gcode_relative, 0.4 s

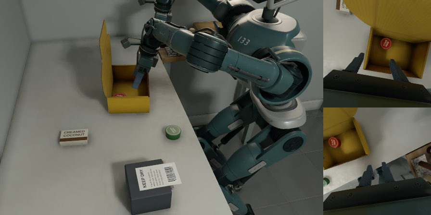R 388 -214 185, 17 -3 -99, -15 -99 1, 28. L 484 17 133, 35 -3 -94, -7 -100 0, 73. Base. Camera 508 917 718, -11 -77 -62, -99 11 3

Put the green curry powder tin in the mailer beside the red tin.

T2 G91 G1 X-51.9 Y72.0 Z-8.1 A0.2 B3.4 C-1.9 S72.6
